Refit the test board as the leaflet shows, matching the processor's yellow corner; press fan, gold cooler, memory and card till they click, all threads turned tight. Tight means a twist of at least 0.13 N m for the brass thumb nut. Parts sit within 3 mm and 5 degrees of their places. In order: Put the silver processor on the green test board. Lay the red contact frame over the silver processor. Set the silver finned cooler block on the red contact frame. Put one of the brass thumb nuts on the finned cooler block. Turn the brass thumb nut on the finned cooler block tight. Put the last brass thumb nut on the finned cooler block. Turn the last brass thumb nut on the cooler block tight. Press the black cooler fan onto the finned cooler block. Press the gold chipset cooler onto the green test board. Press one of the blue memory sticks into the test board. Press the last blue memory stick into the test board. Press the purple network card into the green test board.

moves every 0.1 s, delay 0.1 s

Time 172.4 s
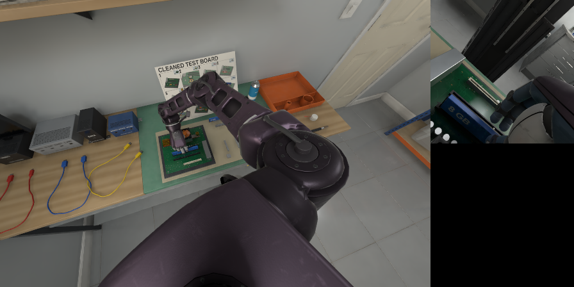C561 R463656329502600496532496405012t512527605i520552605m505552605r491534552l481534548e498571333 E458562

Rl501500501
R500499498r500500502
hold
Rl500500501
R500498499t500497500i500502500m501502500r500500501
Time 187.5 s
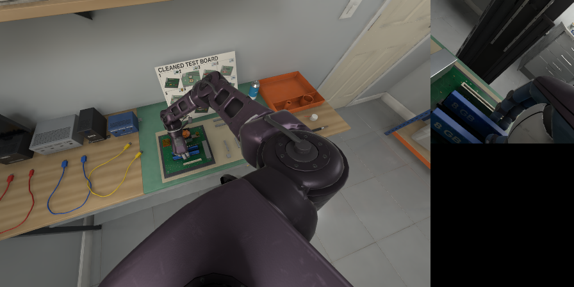C561 R464660323502600496530496405012t513527604i520552606m506552605r492534551l482533546e501573333 E458562

R500496499r500500502l500500501
R500492499t499500501e499492503
R500488499l500500501
R499488499r500500502l500500501
Rl500500501
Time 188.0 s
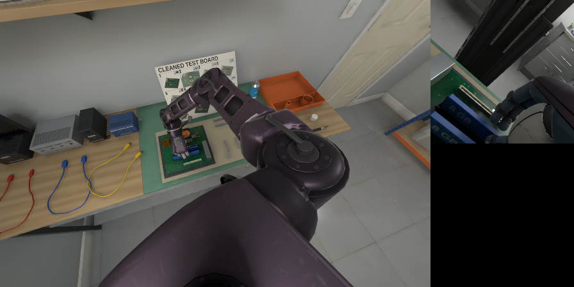C561 R464656323502600496530496405012t512527605i520551605m506552605r492534553l482533547e501570335 E458562

Rt500500499l500500501
R500499499r500500501l501500502
hold
R500498499500499500500t500494500i500506500m499505500l500500501
R502493500500497500500
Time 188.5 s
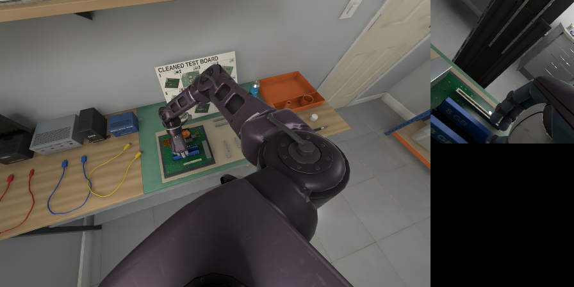C561 R464655323502600496530496405012t512527604i520552605m506552605r492534555l482533550e501569335 E458562

R505488503500494500500
R510489508500490500500m500502500
R514494512500485500500
R519498516501478500500
R523499519501474500500
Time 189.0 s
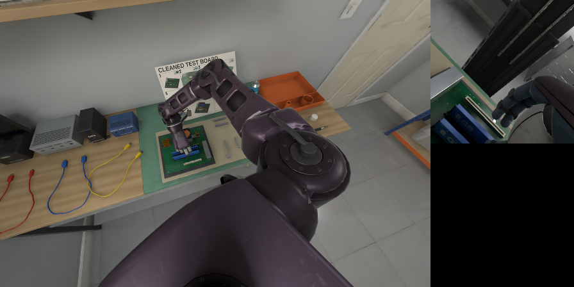C561 R468652327502600496543496410023t512521604i520557605m505557605r492534555l482533550e502566336 E458562

R526499522501471500500
R527499523500470500500
R527499523500469500500
R527499522501469500500
R527498523501470500500e508488505
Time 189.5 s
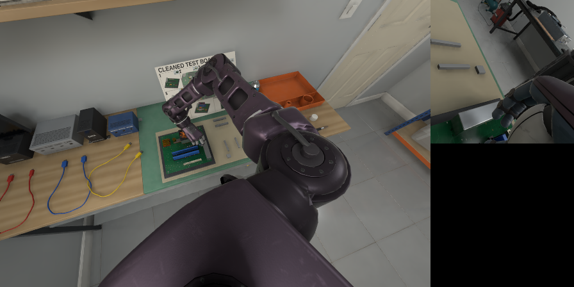C561 R482651339502600498584497447023t512521604i520557605m505557605r492534555l482533550e506562338 E458562

R527499523501470500500e509487505
R527499523501470500500
R527499523500469500500
R527498523500469500500
R527498523500469500500
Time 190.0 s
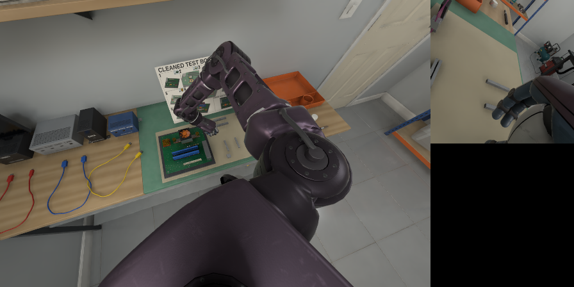C561 R496651352502600500600498498023t512521604i520557605m505557605r492534555l482533550e513556341 E458562

R527499522500470500500e527493505
R527499523500470500500e532496504
R527499523500470501500e542498502
R527499523501470501500e549502499
R528500522501470501500e552505496
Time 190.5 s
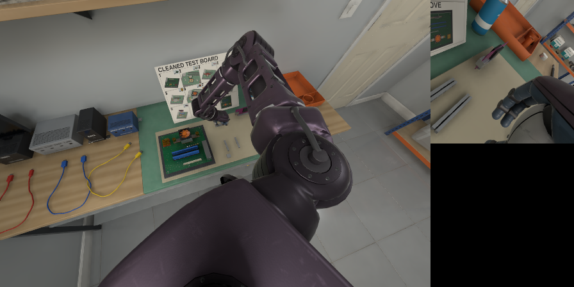C561 R510651364501600500587499550023t512521604i520557605m505557605r492534555l482533550e531554342 E458562

R528500523500470501500e554507492
R527499523500470501500e554507488
R527498524501470500500e551507485
R527498524501469500500e548507482
R528499524500469501500e545505480
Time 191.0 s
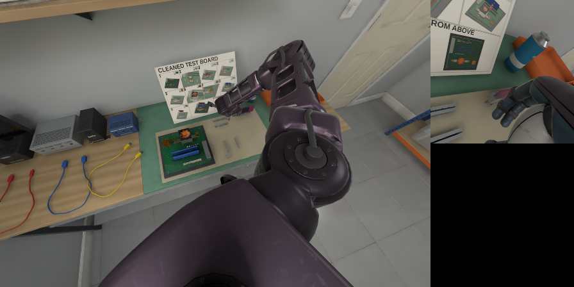C561 R523651376501600500549499587023t512521604i520557605m505557605r492534555l482533550e556557336 E458562

R529498524500470501500e535502483
R528498525501470501500e526498486
R526499524500471501500e519501489
R526499522500472500500e513502492
R523499520500475501500e506503496
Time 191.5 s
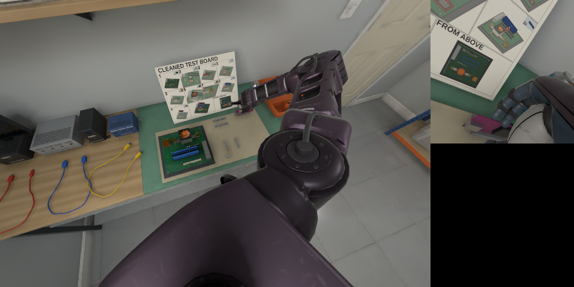C561 R537651389500600499498501600023t512521604i520557605m505557605r492534555l482533550e568558329 E458562

R517498516500480501500e499501500
R511498511501486500500e495499503
R506498507501492500500e493499505
R503498504501496500500
hold
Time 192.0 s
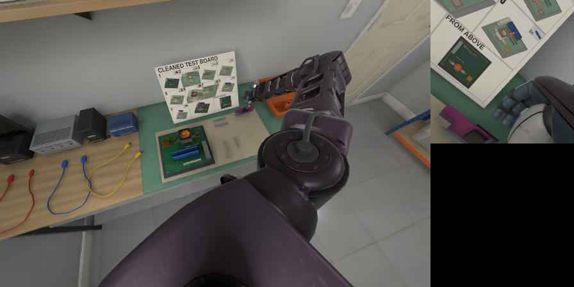C561 R544650395500600500471500596023t512521604i520557605m505557605r492534555l482533550e567558330 E458562

hold
hold
hold
R499500498
R498500497
hold
